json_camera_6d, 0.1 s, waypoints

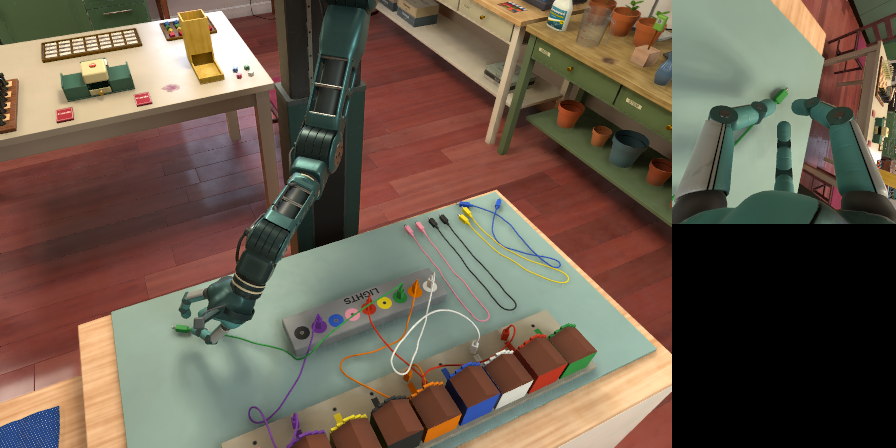R -276 187 953, -73 39 56, -19 -90 38, 24, tips 0 -20 152, 17 10 153, -18 10 153. Base. Camera 1708, 0 -72 -70
{"arm": {"position": [-0.276, 0.187, 0.953], "rotation": [-0.653, -0.175, -0.737, -0.191, -0.903, 0.384], "gripper": 0.024, "thumb": [0.000, -0.020, 0.152], "index": [0.017, 0.010, 0.153], "middle": [-0.018, 0.010, 0.153]}, "base": [0.000, 0.000, 0.000]}

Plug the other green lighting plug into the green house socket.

{"arm": {"position": [-0.282, 0.194, 0.960], "rotation": [-0.672, -0.184, -0.718, -0.182, -0.898, 0.401], "gripper": 0.023, "thumb": [0.000, -0.020, 0.152], "index": [0.016, 0.009, 0.152], "middle": [-0.017, 0.010, 0.153]}, "base": [0.000, 0.000, 0.001]}
